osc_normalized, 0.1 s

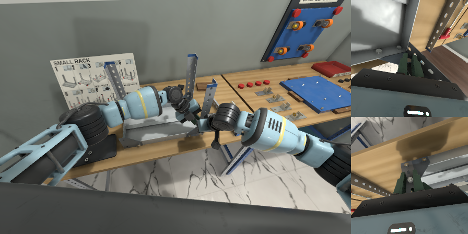R 511 -93 73, 39 20 -90, -28 95 9, 18. L 544 -80 79, -6 -65 -76, 24 -75 62, 12. Base. Head 5 49. Camera 142 6 575, 66 5 -75, 8 -100 0

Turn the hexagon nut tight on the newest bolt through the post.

[-0.001, -0.001, 0.003, -0.207, -0.070, 0.003, 0.67, 0.000, 0.000, 0.000, 0.000, 0.000, 0.000, 1.00, 0.000, 0.000, 0.000, 0.000, 0.000]
